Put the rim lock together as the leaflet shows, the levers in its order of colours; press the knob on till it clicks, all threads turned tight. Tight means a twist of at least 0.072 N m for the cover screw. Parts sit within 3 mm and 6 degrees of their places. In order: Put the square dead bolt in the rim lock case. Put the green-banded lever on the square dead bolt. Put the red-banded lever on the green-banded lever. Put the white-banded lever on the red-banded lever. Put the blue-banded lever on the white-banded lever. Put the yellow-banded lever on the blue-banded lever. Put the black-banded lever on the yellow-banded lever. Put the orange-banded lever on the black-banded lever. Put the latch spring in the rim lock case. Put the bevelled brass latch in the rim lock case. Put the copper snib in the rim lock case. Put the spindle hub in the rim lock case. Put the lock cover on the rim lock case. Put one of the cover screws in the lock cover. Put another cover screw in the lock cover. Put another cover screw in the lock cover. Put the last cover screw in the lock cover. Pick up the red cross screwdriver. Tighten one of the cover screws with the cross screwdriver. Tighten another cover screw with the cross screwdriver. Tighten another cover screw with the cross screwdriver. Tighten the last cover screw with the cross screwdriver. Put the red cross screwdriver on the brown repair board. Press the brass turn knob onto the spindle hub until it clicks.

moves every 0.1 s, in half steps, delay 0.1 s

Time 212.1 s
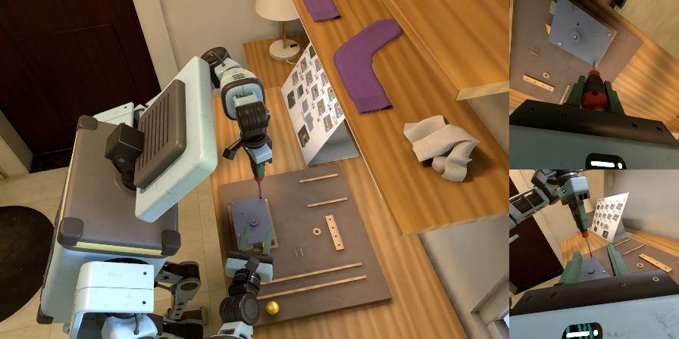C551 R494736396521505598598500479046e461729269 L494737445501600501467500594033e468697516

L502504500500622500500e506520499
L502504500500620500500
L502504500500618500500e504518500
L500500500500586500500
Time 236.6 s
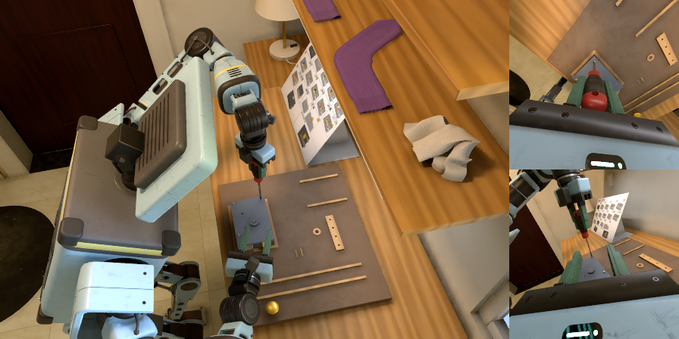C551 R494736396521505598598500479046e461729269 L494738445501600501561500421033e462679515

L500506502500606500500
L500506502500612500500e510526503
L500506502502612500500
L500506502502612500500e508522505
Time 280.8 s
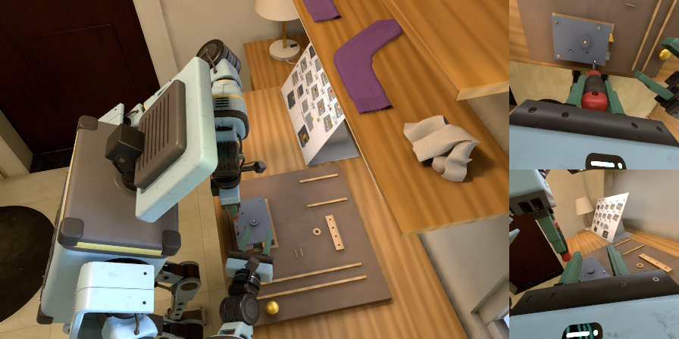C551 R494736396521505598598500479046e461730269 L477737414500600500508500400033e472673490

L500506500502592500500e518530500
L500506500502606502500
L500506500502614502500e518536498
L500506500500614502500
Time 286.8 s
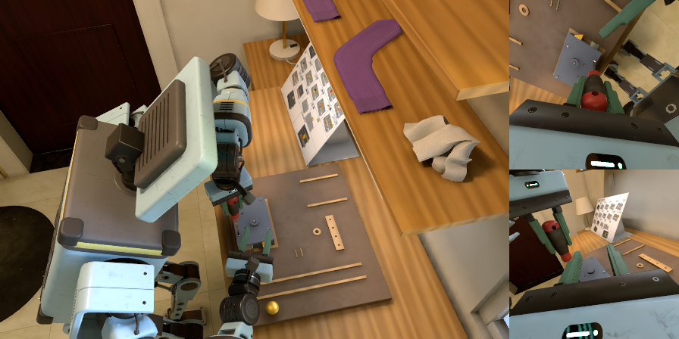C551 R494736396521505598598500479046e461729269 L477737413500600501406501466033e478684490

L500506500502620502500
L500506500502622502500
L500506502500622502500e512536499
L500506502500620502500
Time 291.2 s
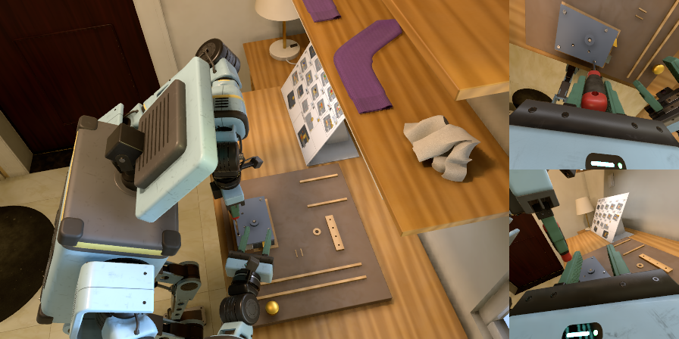C551 R494736396521505598598500479046e461730269 L477737413500600500530500405033e472672490

L500506500500598502500
L500506500500612502500e520538502
L500506500500620502500
L500506500500620500500e518538500
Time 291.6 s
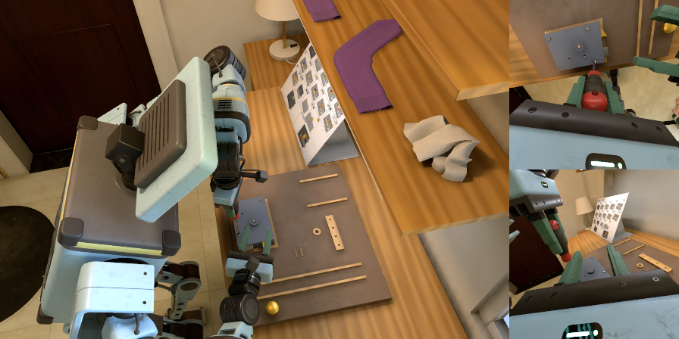C551 R494736396521505598598500479046e461730269 L477737413500600501464501407033e476679490

L500506500500620502500
L500506500500622502500e516540498
L500506500500622502500
L500506500500620502500e513534493
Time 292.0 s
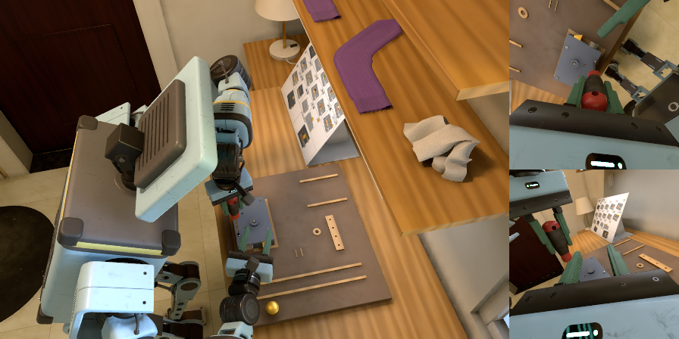C551 R494736396521505598598500479046e461730269 L477737413500600501405501470033e479687490

L500506500500620500500
L500506500500620500500
L500506500500620502500e511534493
L500506500500622502500
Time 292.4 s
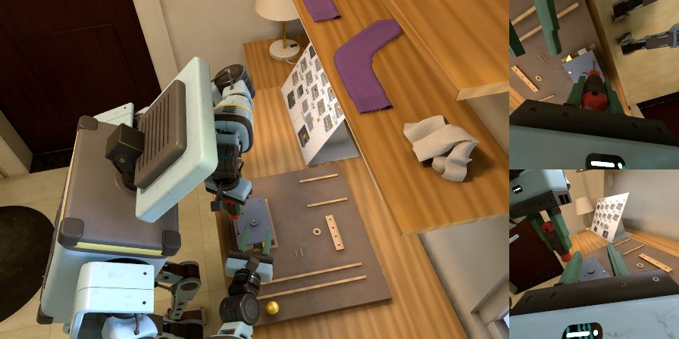C551 R494736396521505598598500479046e461730269 L477737413501600501417500556033e482694489

L500506502500622502500
L500506502500620502500e507528495
L500506500500620502500
L500506500500620500500
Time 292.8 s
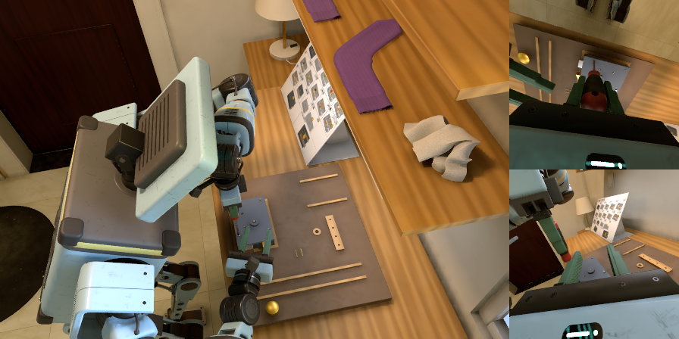C551 R494736396521505598598500479046e461729269 L477737413501600501492499600033e484700488

L500506500500622502500
L500506500502622502500e507532495
L500506500500620502500
L500504502500612502500e503522494
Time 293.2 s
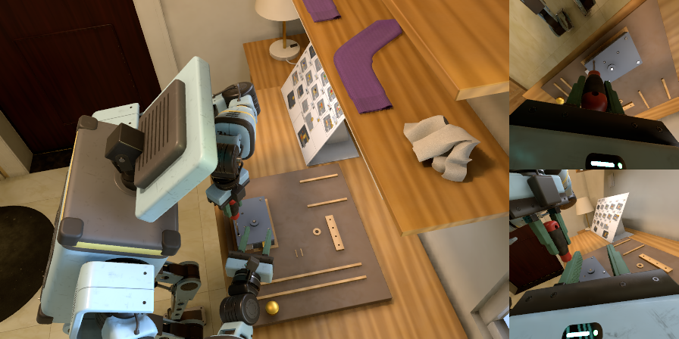C551 R494736396521505598598500479046e461730269 L477737413502600501573498568032e485706486

L500500502500572502500
L500494500500518500500e498486502
L500492500500456500500
L500494500500410500500
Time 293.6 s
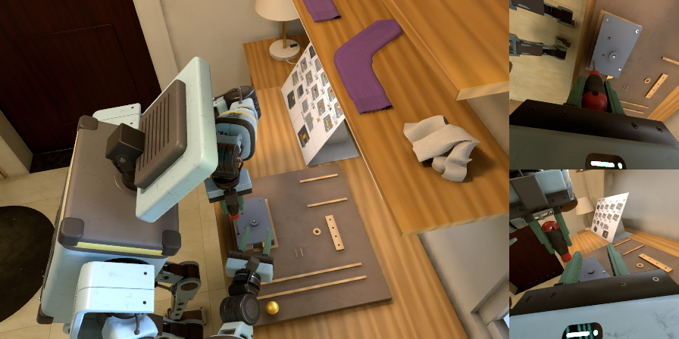C551 R494736396521505598598500479046e461730269 L477737413501600500597499524033e485708486

L500500500500390500500e495468510
L500500500500386500500
L500498500500384498500
L500498500500384498500
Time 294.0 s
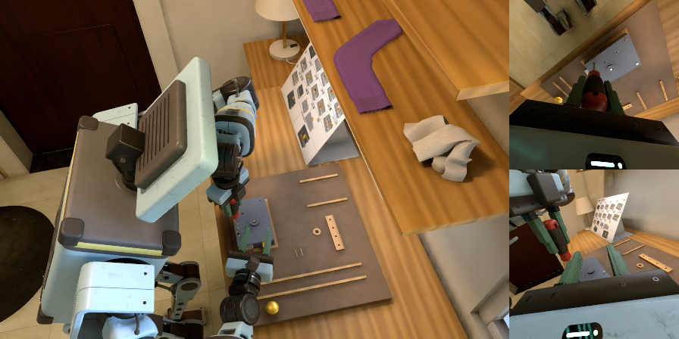C551 R494736396521505598598500479046e461730269 L477736413501600501554499584033e484701487

L500500500500384498500e491468507
L500500500500386500500
L500498500498386500500
L500498500500384498500e489466509
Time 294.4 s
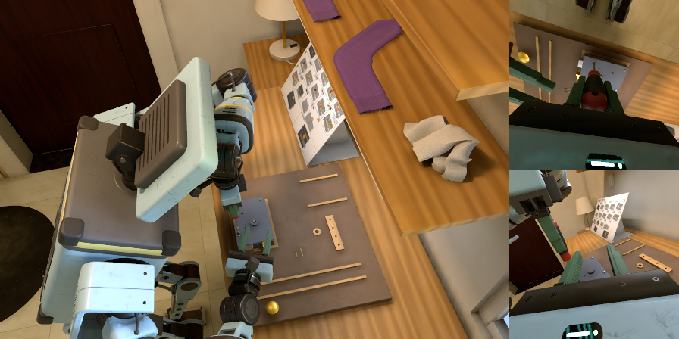C551 R494736396521505598598500479046e461730269 L477736413501600502470499595033e482695488

L500500500500386498500
L500500498500386500500
L500500500500386500500e488470503
L502498502500386498500
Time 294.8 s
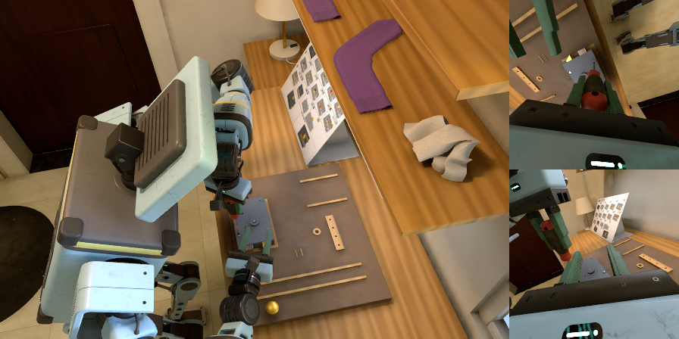C551 R494736396521505598598500479046e461729269 L477736413501600502407500538033e480689489

L500498500500384498500e483462504
L500500500498384500500
L500500500498386500500e481464504
L500500500500386500500
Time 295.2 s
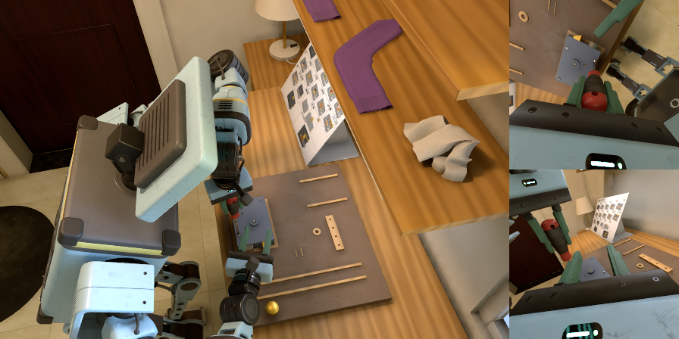C551 R494736396521505598598500479046e461729269 L477736413500600501411501454033e477681490

L500498500500384498500
L500498500500384500500e476460498
L500498500500386500500
L500500500500394498500
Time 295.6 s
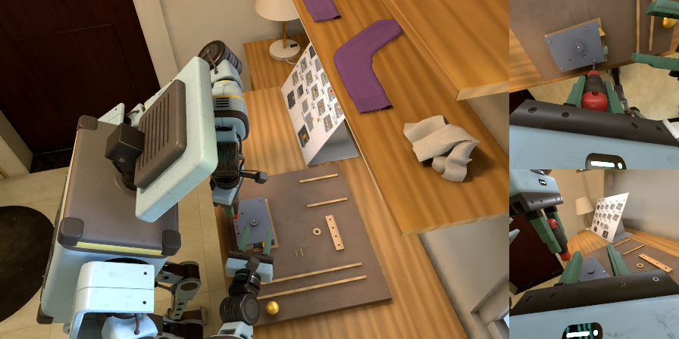C551 R494736396521505598598500479046e461730269 L477736414500600501479501402033e472672490

L500506500500434498500
L500510500498476500500e504506502
L500508500
hold
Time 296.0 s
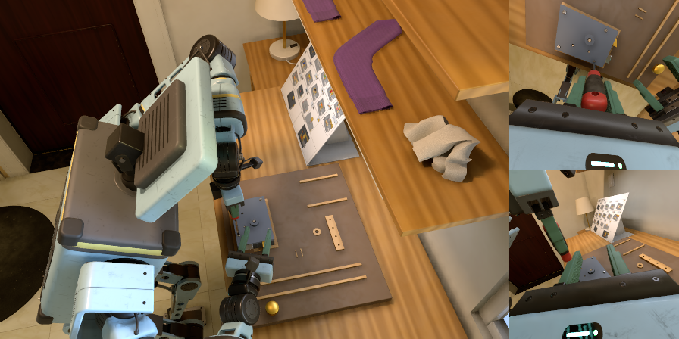C551 R494736396521505598598500479046e461729269 L477737413500600500530500405033e470669489

hold
L500506500500536500500e524540504
L500506500502574500500
L502506500500600502500
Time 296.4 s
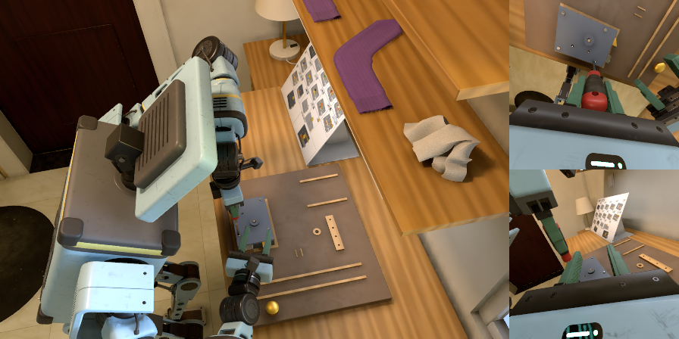C551 R494736396521505598598500479046e461729269 L477737413501600501520500402033e472672490

L502506500500614502500
L500506500500618502500e520542500
L500506500500618502500
L500506500500614502500e512528497
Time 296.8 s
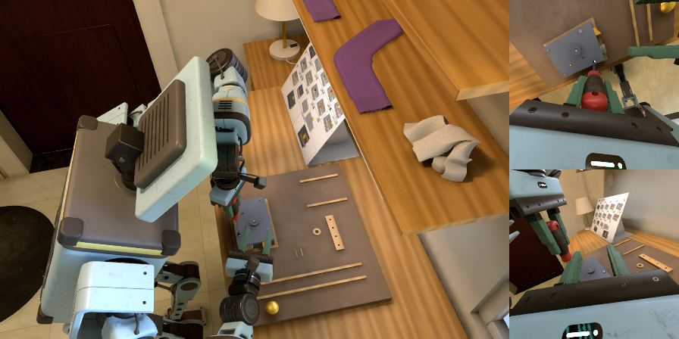C551 R494736396521505598598500479046e461730269 L477737413500600501444501417032e477682490

L500506500500608500500e506514497
L498506500500610500500
L500506500500616502500
L500506500502620502500e515536495
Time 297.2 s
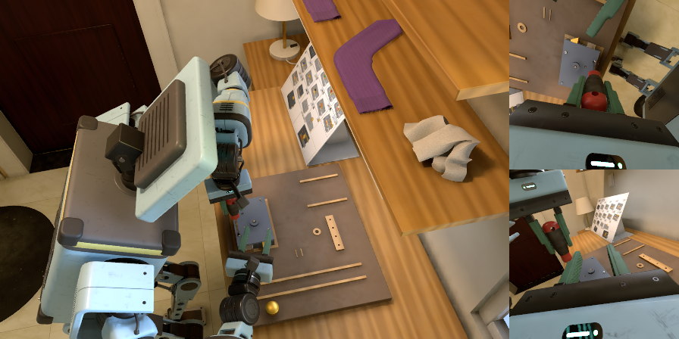C551 R494736396521505598598500479046e461729269 L477737413501600501401501485032e479686490

L500506500500622502500
L500506500500622502500e510532497
L500506500500620502500
L500506500500620502500
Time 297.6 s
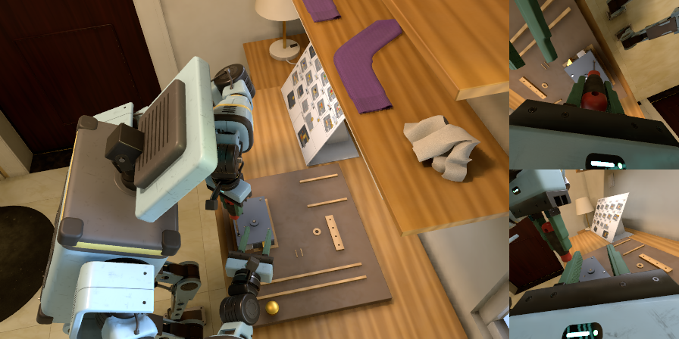C551 R494736396521505598598500479046e461730269 L477737413501600501427500568032e482693489

L500506500500620502500
L500506500500622502500e508532497
L500506500500622502500
L498506500500620502500
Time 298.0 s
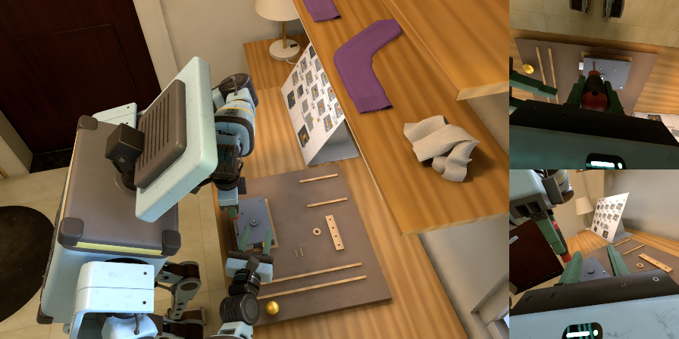C551 R494736396521505598598500479046e460729269 L477737413501600501508499600032e484700488

L500506500500620502500e506532497
L500506500500620502500
L500506500500620502500
L500502500500586502500
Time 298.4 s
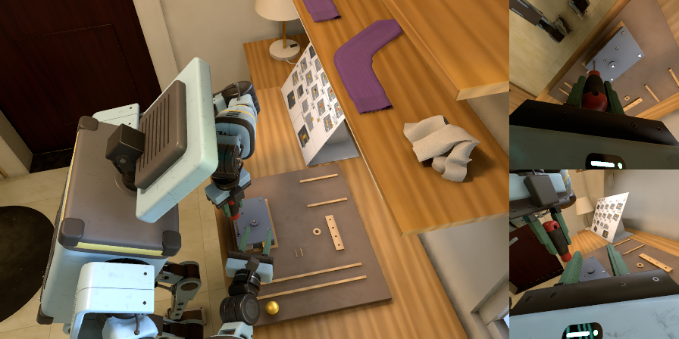C551 R494736396521505598598500479046e461730269 L477737413501600501582498557032e485706486

L500496500500536502500
L500494500500474500500
L498494500500420500500
L500496500500394500500
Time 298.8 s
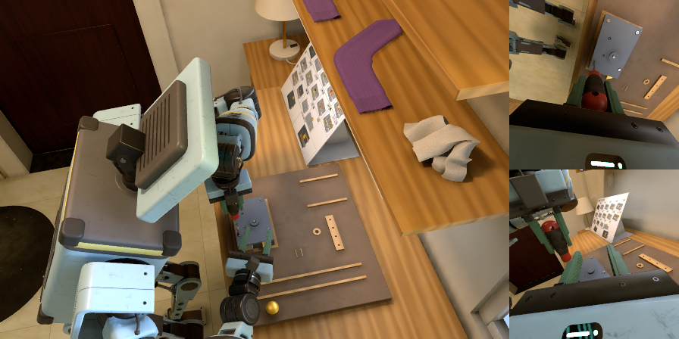C551 R494736396521505598598500479046e461730269 L477737413501600500595499532033e485708485

L500498500500388498500
L500500500500386498500
L500500500500384498500
L500500500500384500500
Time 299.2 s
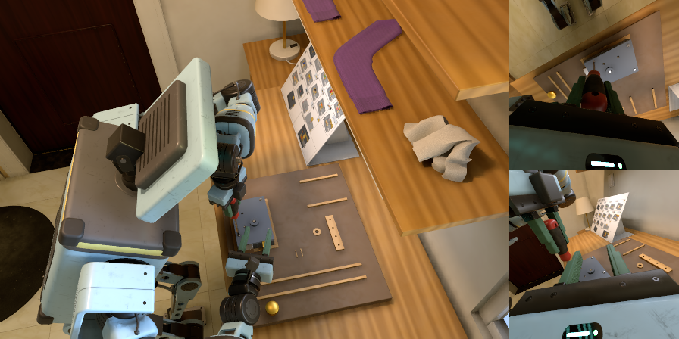C551 R494736396521505598598500479046e461730269 L477736413501600501540498592033e485703486

L500500500498384500500
L500500500500386498500e491466509
L500498500500386498500
L500498500500384498500
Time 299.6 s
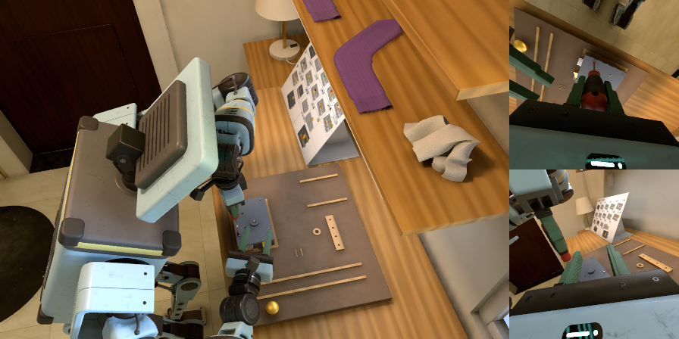C551 R494736396521505598598500479046e461730269 L477737413501600502456499590033e483698488

L500500502500384500500
L502500500498386500500e487466507
L502500500498386500500
L500498500500384500500
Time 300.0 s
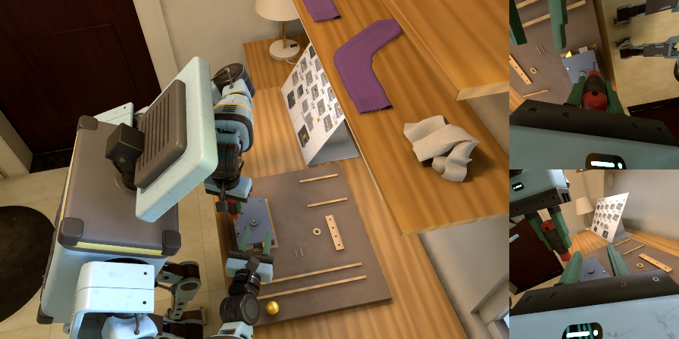C551 R494736396521505598598500479046e461729269 L477737413500600501403500524033e481691489

L500498500500386500500
L500498500500386498500e484462502
L500500500500386498500
L500500500500384500500
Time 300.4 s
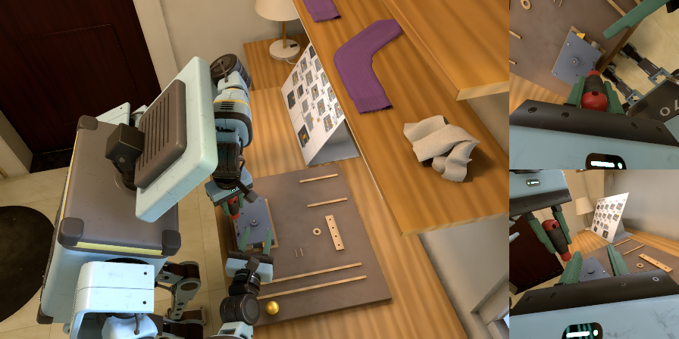C551 R494736396521505598598500479046e461730269 L477737413500600501419501441033e478684490

L500500500498384500500e482466502
L500498502500384500500
L500498502500386500500e478460498
L500504500500420500500
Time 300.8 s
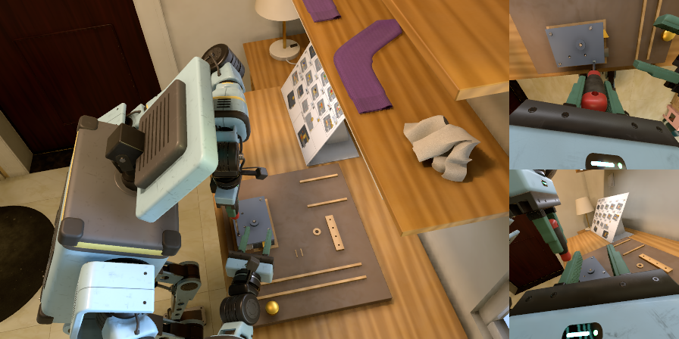C551 R494736396521505598598500479046e461730269 L477737414500600501494501400033e474676490

L500510500500468500500
L500510500500494500500
hold
hold
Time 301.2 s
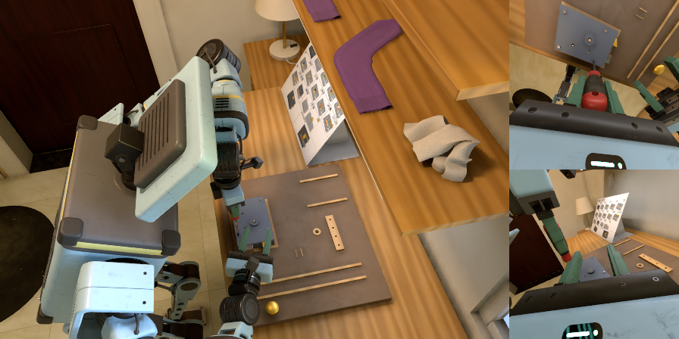C551 R494736396521505598598500479046e461729269 L477737413500600500530500405033e472673490

L500506500500536500500
L500506500500574500500
L500506500500600500500e518534502
L500506500500612502500
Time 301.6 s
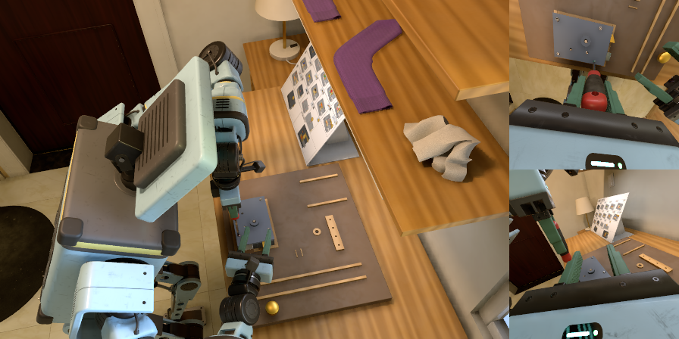C551 R494736396521505598598500479046e461729269 L477737413500600501504501400032e474676490

L500506500500618502500e518538500
L500506500500622502500
L500506500500622502500
L500506500500620502500e517538496
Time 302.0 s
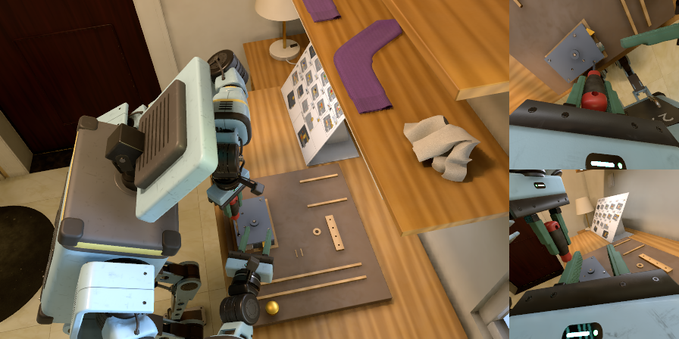C551 R494736396521505598598500479046e461730269 L477737413500600501427501432032e477683490

L500506500500620502500
L498506500500620502500e512532497
L498506500500622502500
L498506500500622502500
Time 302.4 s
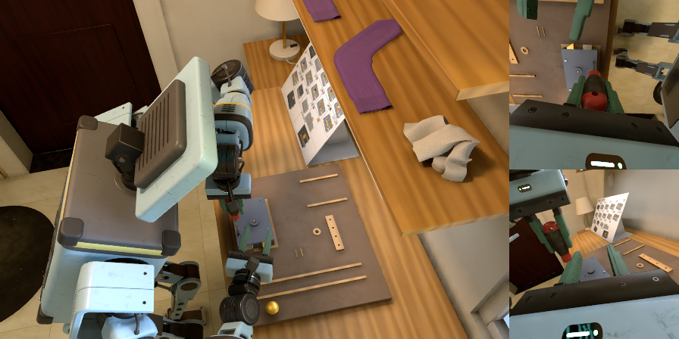C551 R494736396521505598598500479046e461729269 L477737413501600501401500514032e480690490

L500506500500622502500e510534497
L500506500500620502500
L500506500500620502500
L498506500500620502500
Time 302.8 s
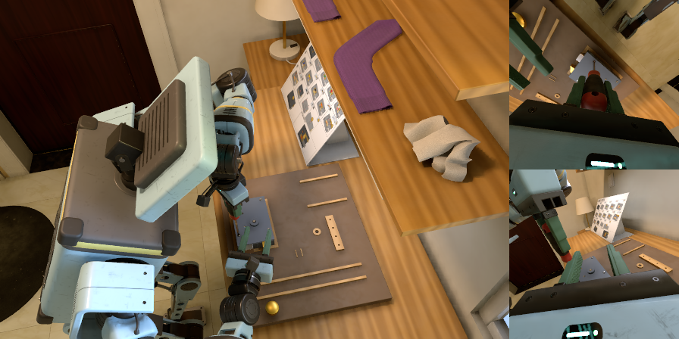C551 R494736396521505598598500479046e461729269 L477737413501600501450500586032e483697488

L500506500500620502500e507530495
L500506500500620502500
L500506500500620502500
L500506500502620502500e507532495
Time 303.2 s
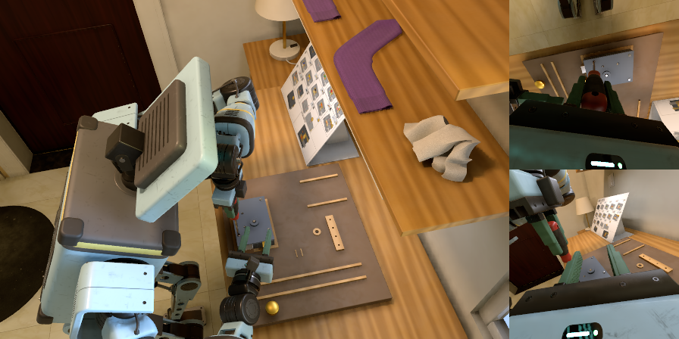C551 R494736396521505598598500479046e461730269 L477738413502600501536499593032e484703487

L500506500502622502500
L500506502500614502500e503524494
L500500502500572502500
L500494502500518502500e498488504
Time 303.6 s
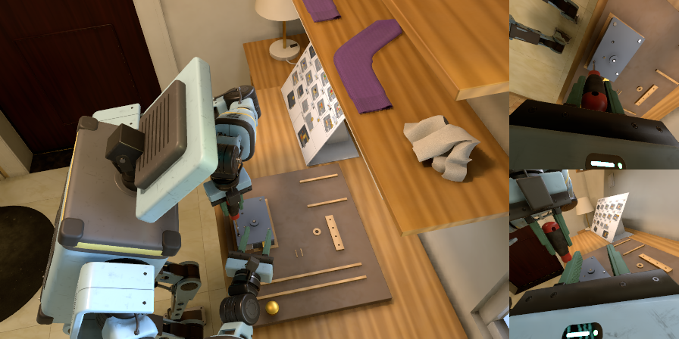C551 R494736396521505598598500479046e461730269 L477738413502600500595498532032e485708485

L500492500500456500500
L498494500500408500500e495470510
L498500500500390500500
L500498500500386500500
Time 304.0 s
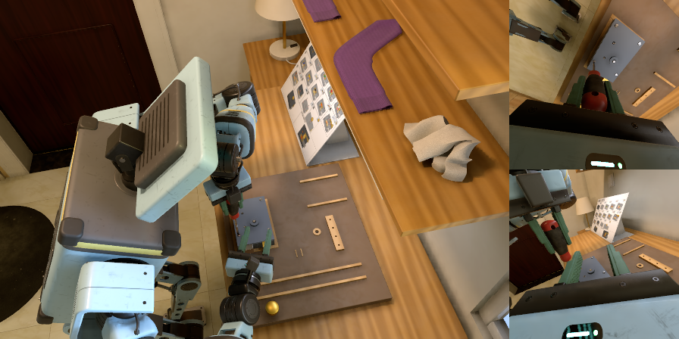C551 R494736396521505598598500479046e461730269 L477737413501600500584499554033e485704487

L502498500500386498500e493470509
L500500500500384498500
L500500500500384498500
L500500500500386500500e491470507
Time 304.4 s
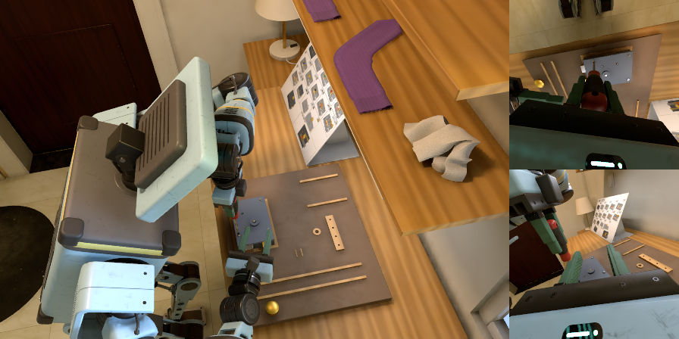C551 R494736396521505598598500479046e461729269 L477737413501600501513499599033e483698488

L500498500498386500500
L500498500500384498500e490468503
L500500500500384500500
L500500498500386500500e488466503
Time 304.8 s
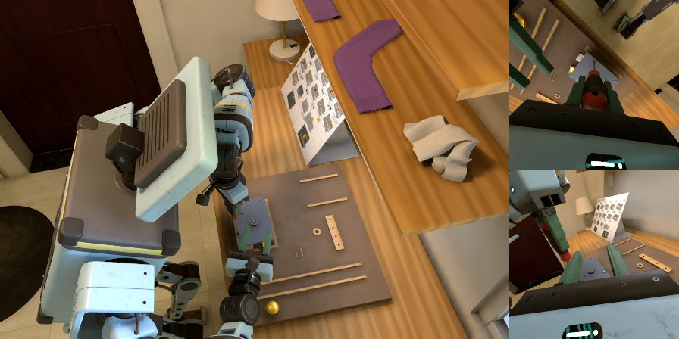C551 R494736396521505598598500479046e461730269 L477737413501600502432500574033e481692489

L502500500500386500500
L500498500500386498500
L500498500500384498500e483462504
L500500500500384500500
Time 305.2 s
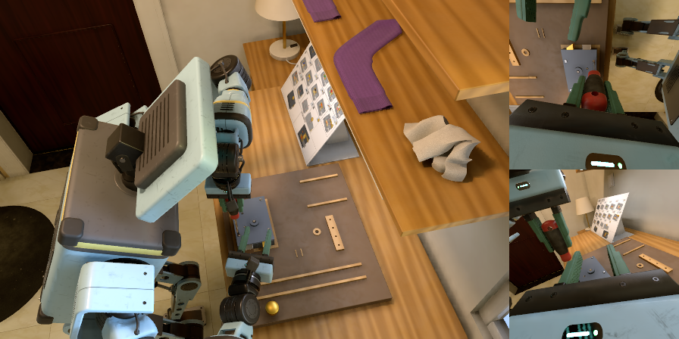C551 R494736396521505598598500479046e461730269 L477737413500600502400500495033e479685490

L500500500498386500500e481464504
L500500500500386498500
L500498502500386498500
L500498500498384500500e476462500
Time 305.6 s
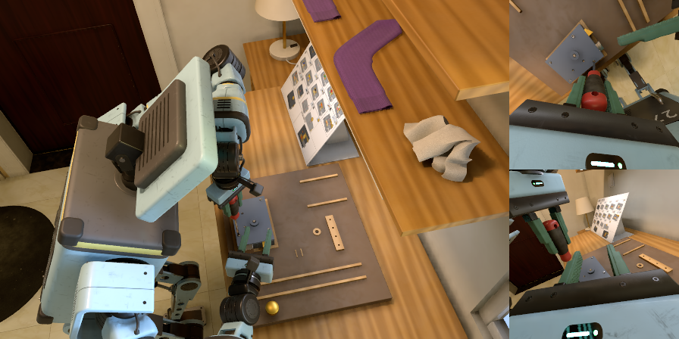C551 R494736396521505598598500479046e461729269 L477737413500600501439501421033e475677490

L500498500498384500500
L500500500500394500500
L500506500500434500500
L502510500500476500500
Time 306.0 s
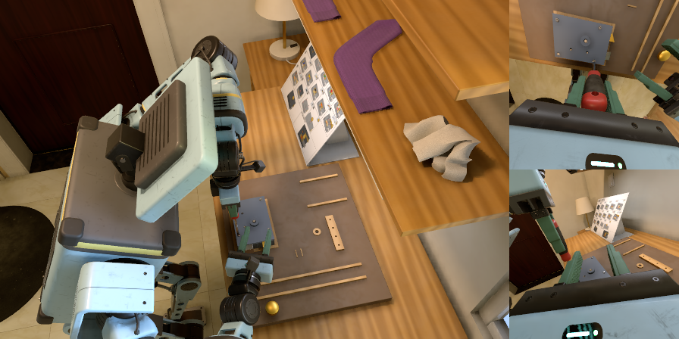C551 R494736396521505598598500479046e461730269 L477737414500600500520500402033e470669489

L500508502e506508501
Le506508501
hold
hold
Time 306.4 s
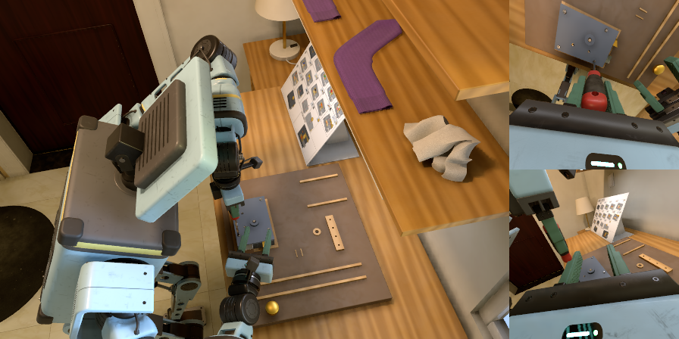C551 R494736396521505598598500479046e461729269 L477738414500600500530500405032e470669489

L500506500500536500500e524540504
L500506500500574500500
L500506500500600502500
L500506500500612502500
